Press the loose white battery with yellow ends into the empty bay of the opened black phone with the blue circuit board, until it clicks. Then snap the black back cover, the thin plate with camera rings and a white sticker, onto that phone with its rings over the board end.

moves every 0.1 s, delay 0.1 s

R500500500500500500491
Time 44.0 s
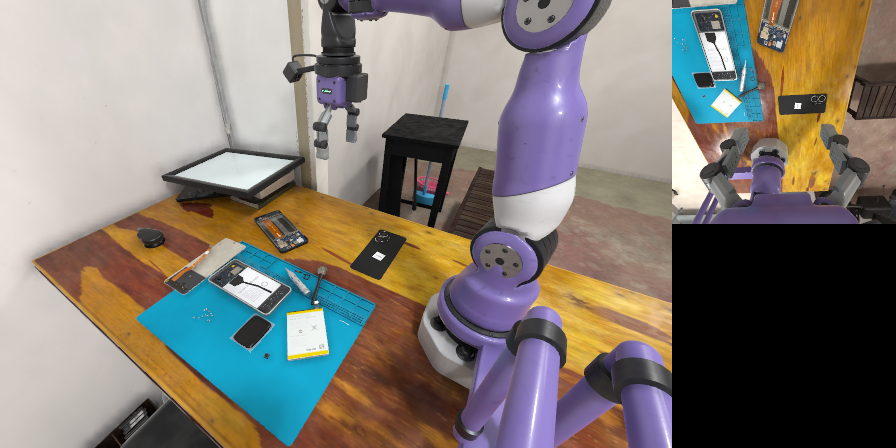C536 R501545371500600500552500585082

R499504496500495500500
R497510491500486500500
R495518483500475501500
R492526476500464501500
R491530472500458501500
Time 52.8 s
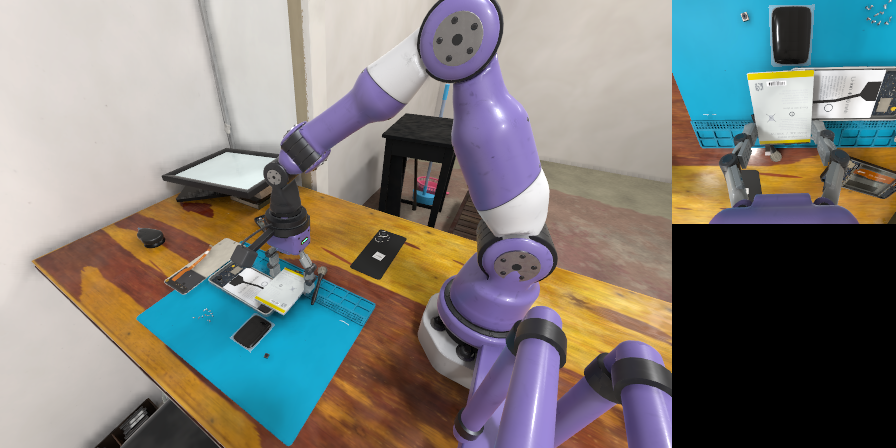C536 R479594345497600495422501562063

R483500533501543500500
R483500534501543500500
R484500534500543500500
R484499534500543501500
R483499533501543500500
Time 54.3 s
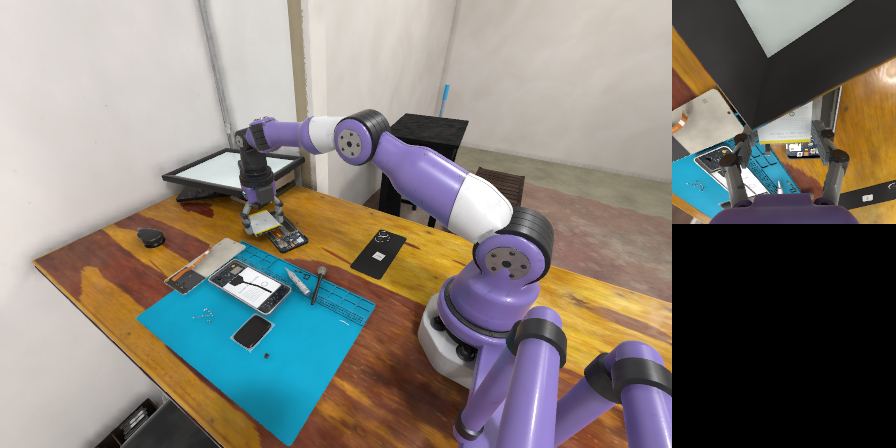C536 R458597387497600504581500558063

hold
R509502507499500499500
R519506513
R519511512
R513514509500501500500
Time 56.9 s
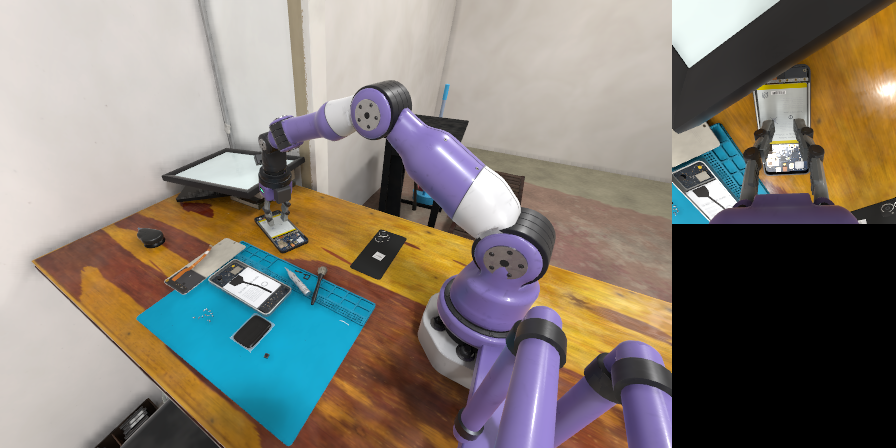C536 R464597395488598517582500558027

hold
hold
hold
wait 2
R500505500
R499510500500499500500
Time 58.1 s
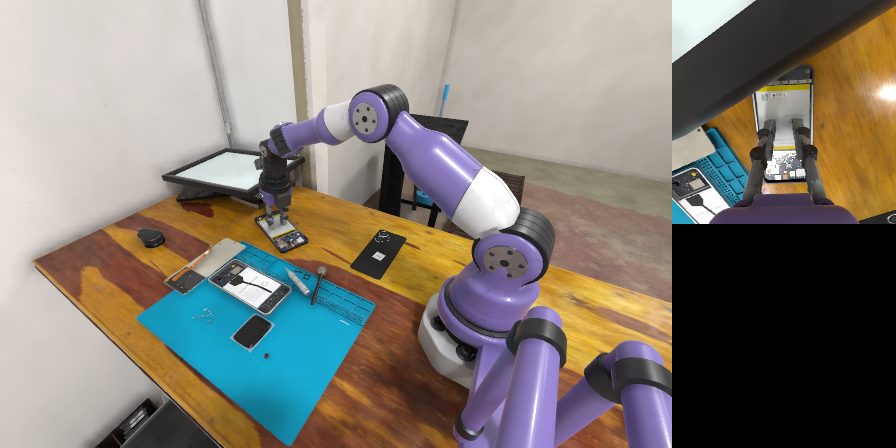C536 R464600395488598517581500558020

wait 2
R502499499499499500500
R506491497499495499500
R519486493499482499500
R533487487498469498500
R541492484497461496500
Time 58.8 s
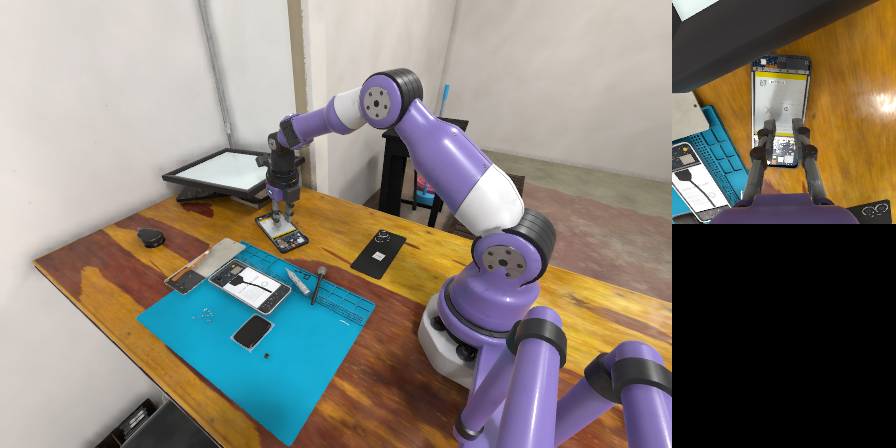C536 R472596391486598512564500577020

R544497483498458495500
R545499482498458495500
R546499482498458495500
R546499483499457495500
R546499483500457495500
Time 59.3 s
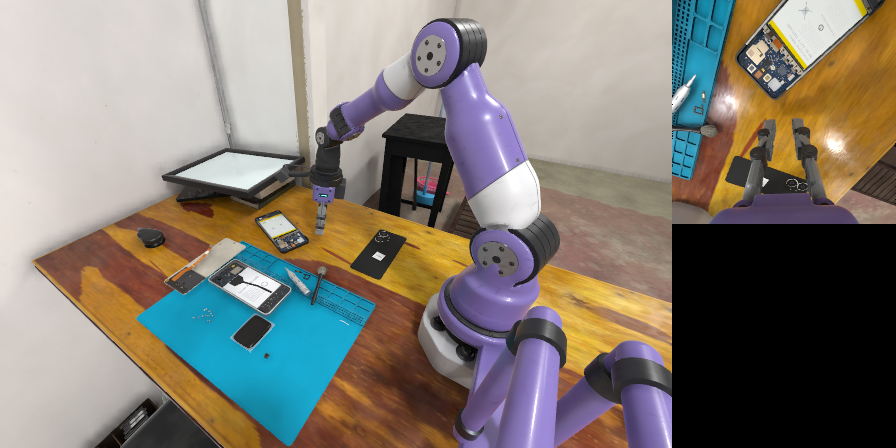C536 R497595382489599499489500599020

R546499483501457495500
R546499483502458495500
R544500484503460495500
R540501485503463496500
R529505490502473497500
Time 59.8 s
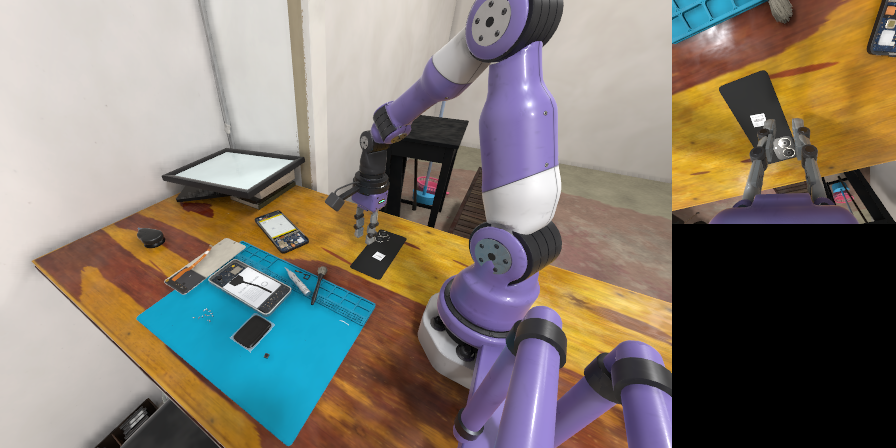C536 R520595373498600500423499564020

R517509494501484497500
R508506497500493498500
R502502499
hold
hold
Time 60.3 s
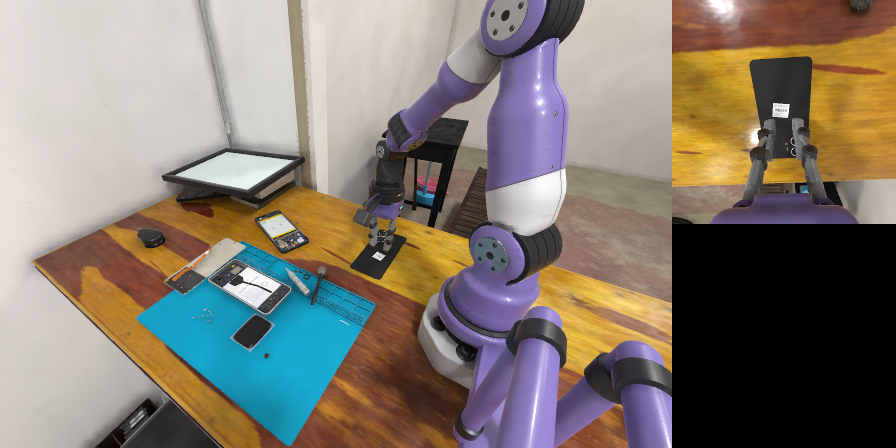C536 R525597372500600500415500553020

hold
R500504500
R500509501
R500511501
R500510500
R500508500
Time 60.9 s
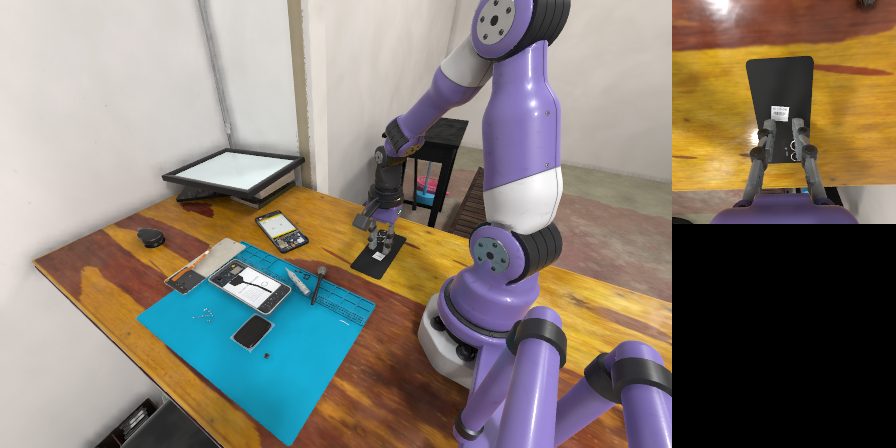C536 R525601372500600500415500553020

R500507501
R503505506
R506505512
R507505515
R508505517
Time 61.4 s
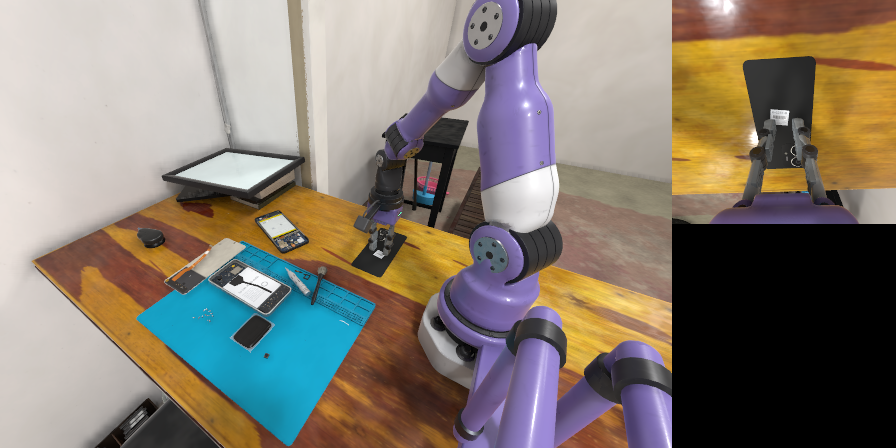C536 R526602375500600500415500553020

R508505517
R508505516
R508505516
R508505516
R507505516
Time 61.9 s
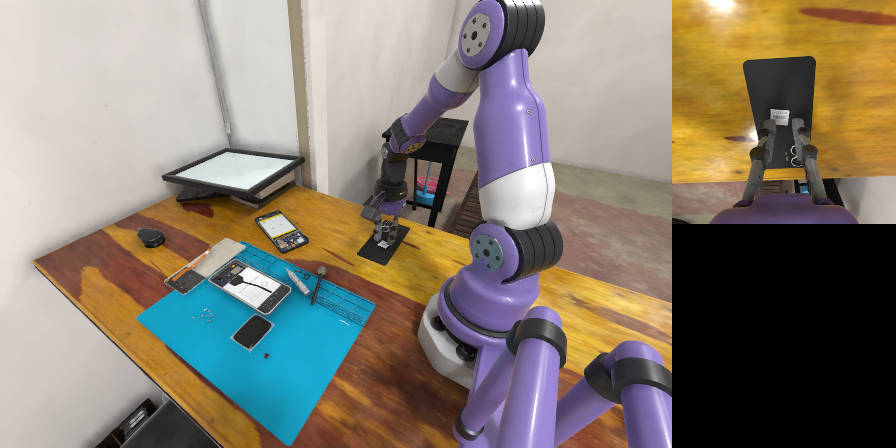C536 R530602384500600500415500552020

R508505516
R508505516
R508505516
R508505516
R508505516500501500500
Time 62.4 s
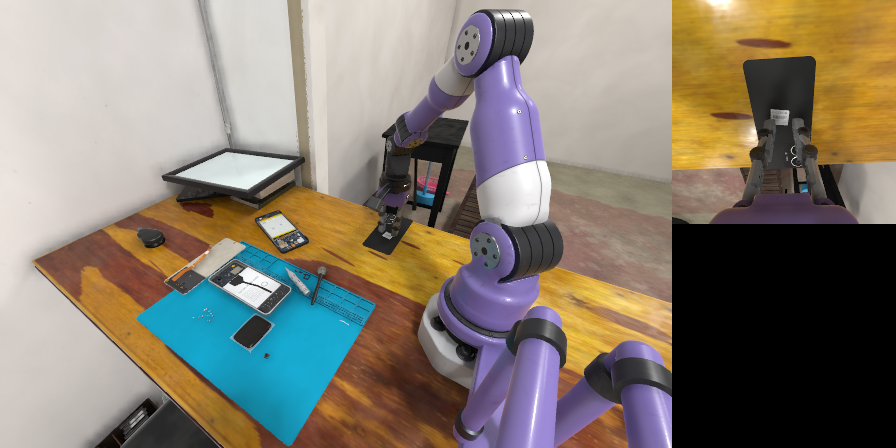C536 R533602392500600500415500553020

R507505516
R507505516
R507505516
R507504513
R504501508
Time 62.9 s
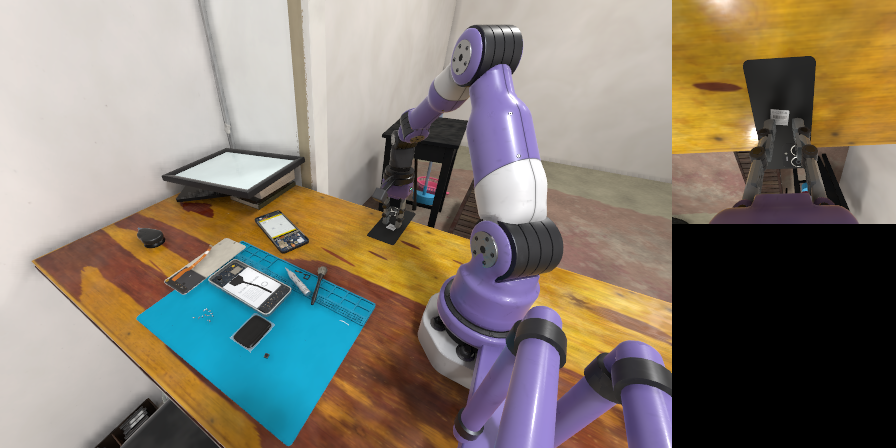C536 R537602401500600499415500553020

R503497505501500500540
R508495511501500500540
R513495520500500500540
R514498523500500500540
R513500520500500499540
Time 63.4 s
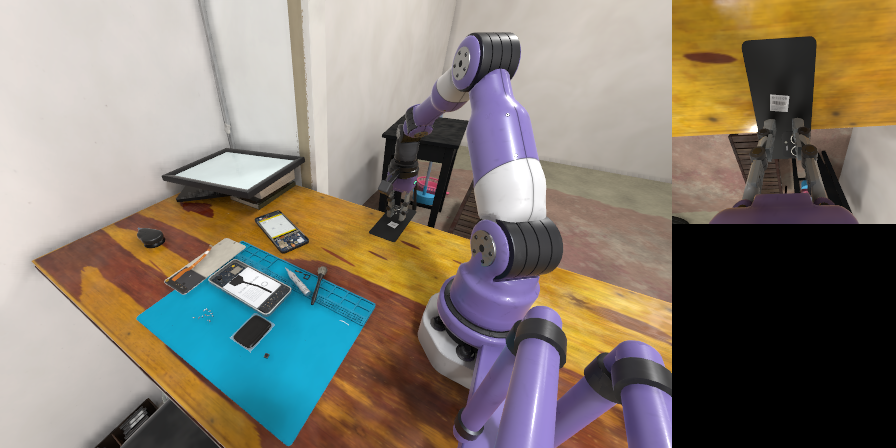C536 R541600408499600500415500553023

R508501512501500499540
R502500504501500500529
hold
R500500500
hold
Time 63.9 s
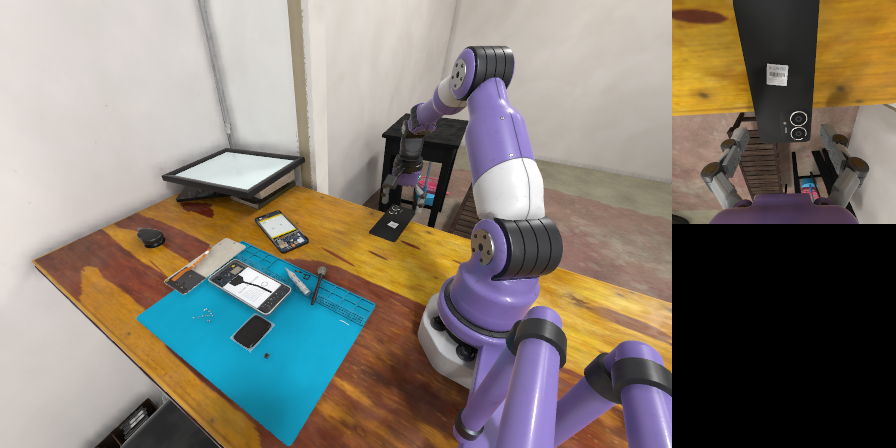C536 R544601412500600500415500553081

hold
hold
R500504500
R500509501
R499511501
R499510500
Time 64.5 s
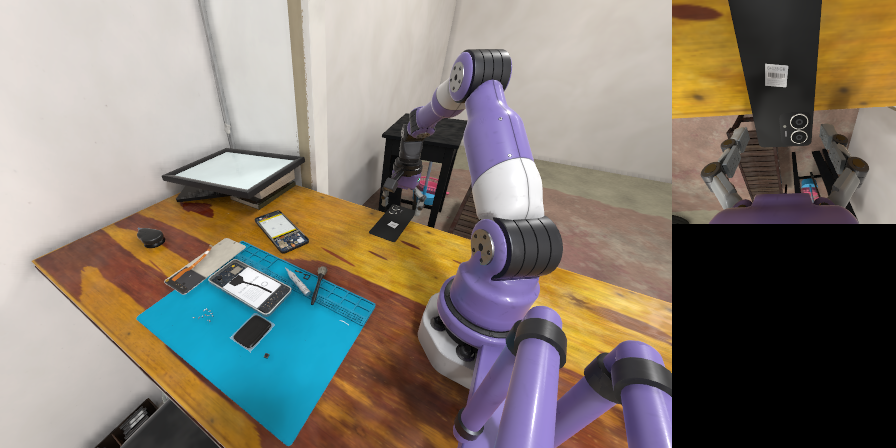C536 R544604413500600500415500553081

R500506500
R500503500
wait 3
R500500500500500500488
hold
hold
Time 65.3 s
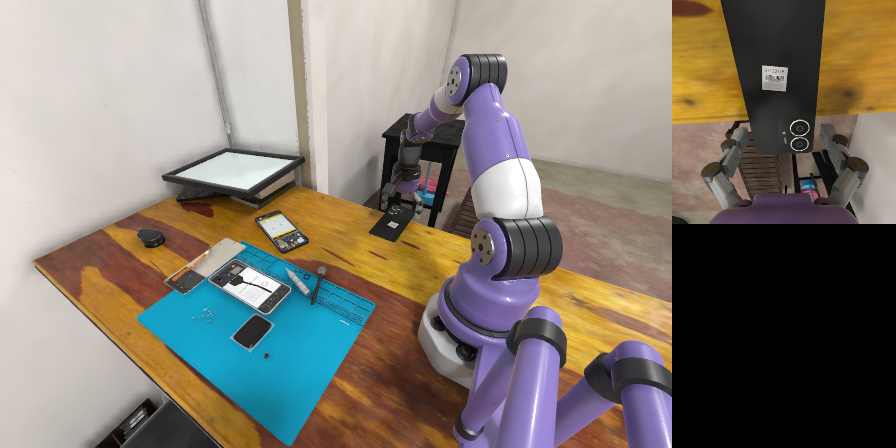C536 R544606412500600500415500553081

hold
hold
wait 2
R500500500500500500497
hold
hold
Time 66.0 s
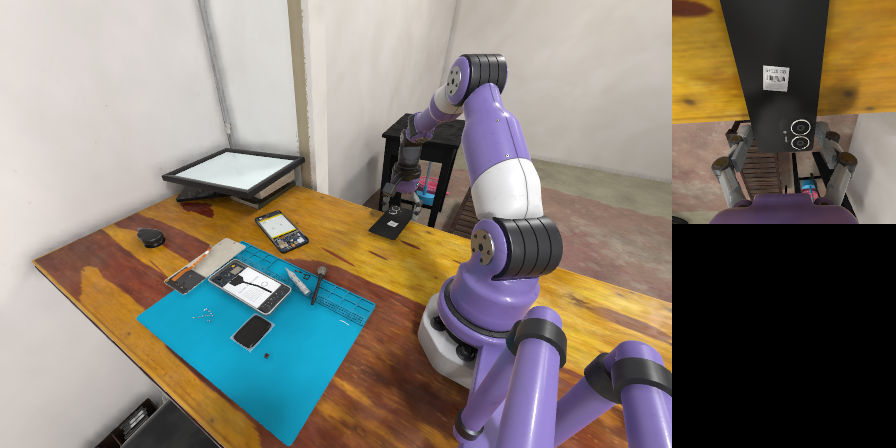C536 R544606412500600500415500553071

R500490500
R497480499500502500500
R485476495500513500500
R471477489500526500500
R459485485500536500500
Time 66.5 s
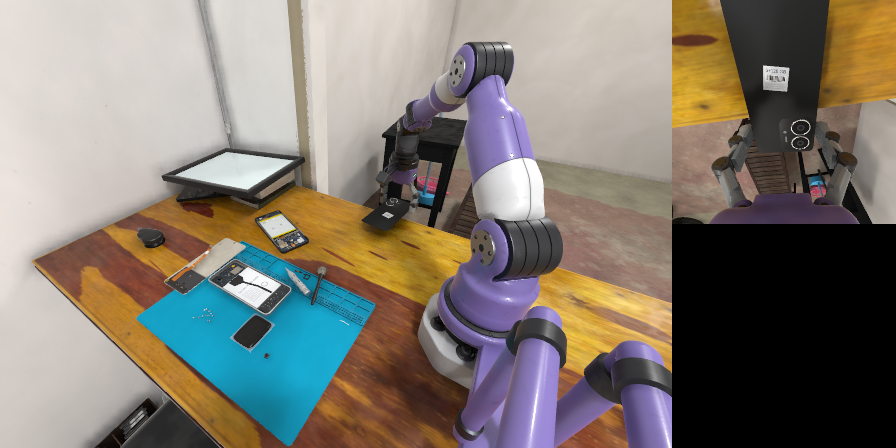C536 R537596410500600500428500569071

R453495484500541500500
R451500483500543500500
R450500482500544500500
R450500482499544500500
R450501482499544500500
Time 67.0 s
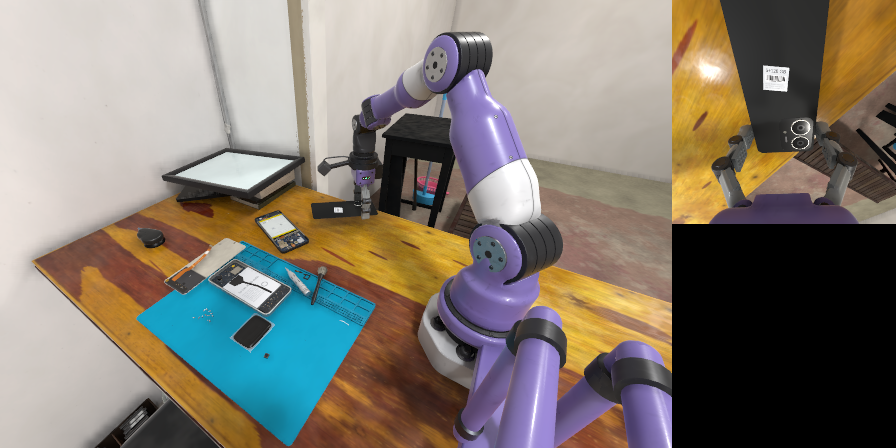C536 R511595400502600500500500600071

R450501482500543500500
R450500482500543500500
R452500483500542501500
R456502485500539501500
R468506489499528501500
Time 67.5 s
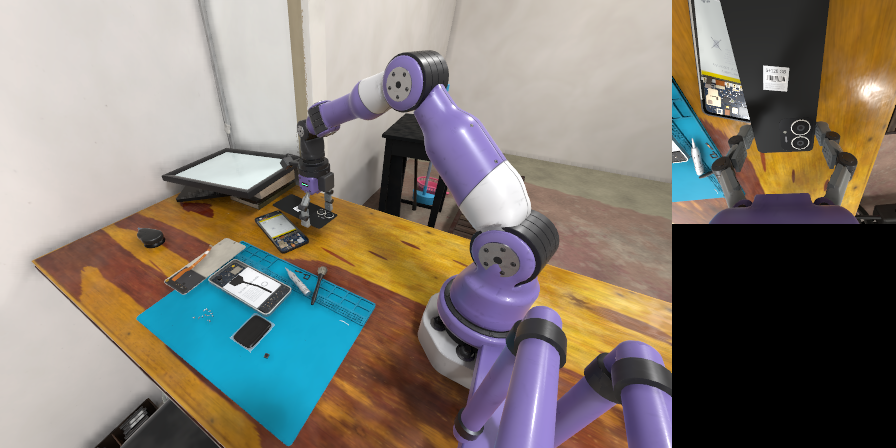C536 R485595391502600499571499570071

R481508493499516501500
R490506497500508501500
hold
hold
hold
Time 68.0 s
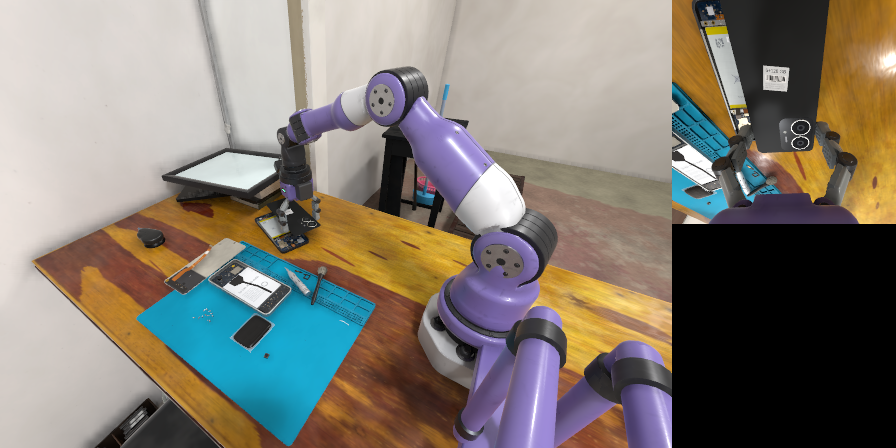C536 R479597389501600498581500558071

hold
R495502497499500500500
R489503492498500499500
R484506488497499498500
R483508487497499498500
R488510491
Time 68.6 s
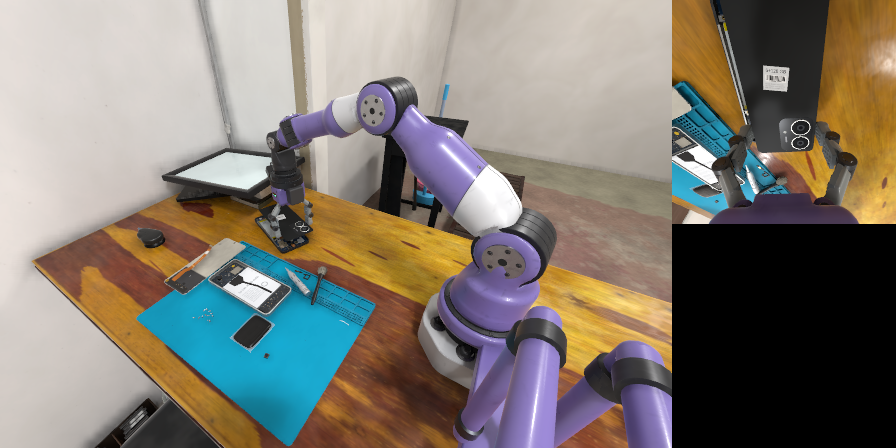C536 R473600385504600495581500559071

R494511496499500500500
R498508499
hold
R500501501
hold
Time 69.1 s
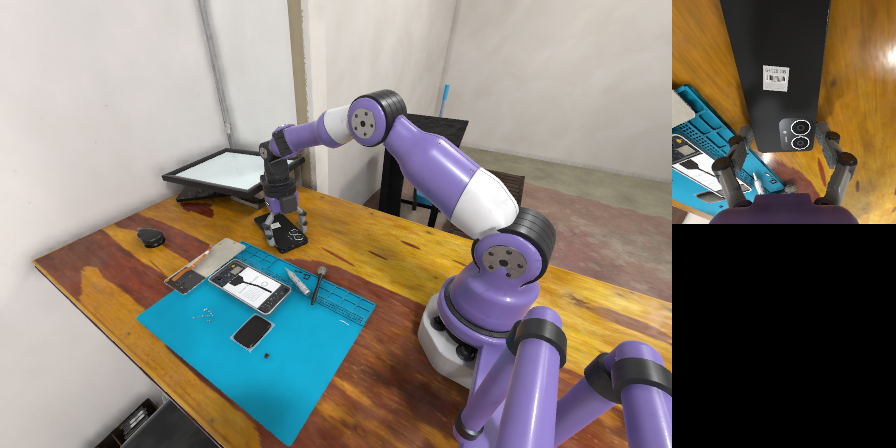C536 R472603384504600494581500559071

hold
R500501500500500500503
hold
R500500500
R500494500
R499488501501500500460
R494490509502500501460
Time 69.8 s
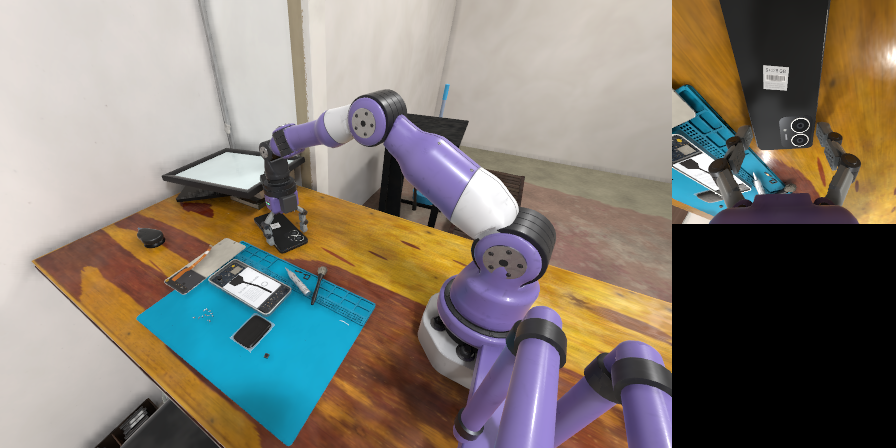C536 R472601384504600494581500559074

R488494517503500502460
R487497519504500503500
R489498516504500503460
R494499509503500502475
hold
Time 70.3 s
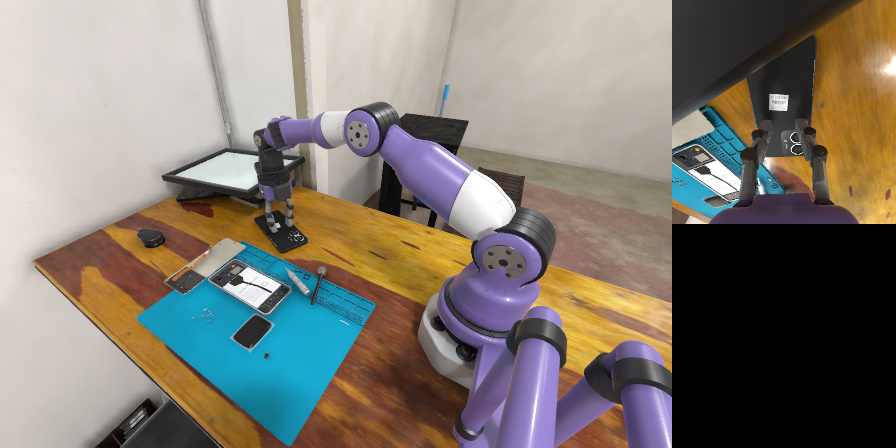C536 R466598392500600499581500559034

hold
hold
hold
hold
hold
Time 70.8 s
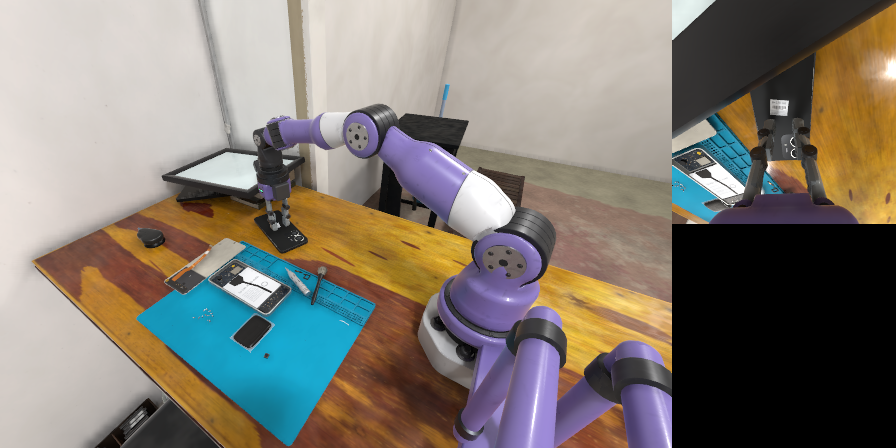C536 R466598392500600500581500559020

hold
R499502501503500502500
R498503502506500504500
R497503502507500505500
R498503502507500505500
R499504501504500503500
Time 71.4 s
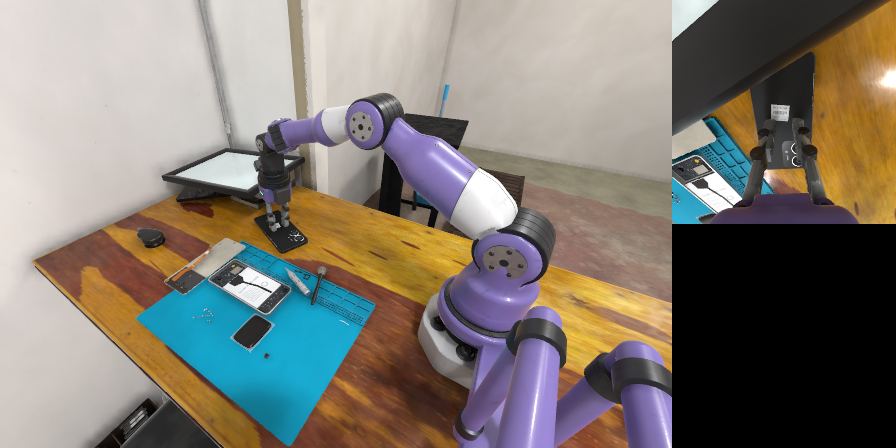C536 R465600393493599510581500559020

R500505500
R500507500
R500510500
R500511500500500500500
hold
